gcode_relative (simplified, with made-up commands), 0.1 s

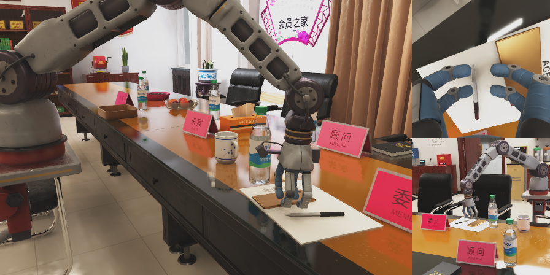R 794 -404 32, -6 4 -100, 48 88 0, 26, tips 18 -21 130, 18 21 130, -18 21 130, -18 -21 130. Camera 275 -944 373, 47 85 -24, 87 -49 -1

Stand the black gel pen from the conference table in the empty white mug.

G91 G1 X-4.5 Y-1.4 Z-1.8 A-0.4 B-0.8 C0.0 S26.4
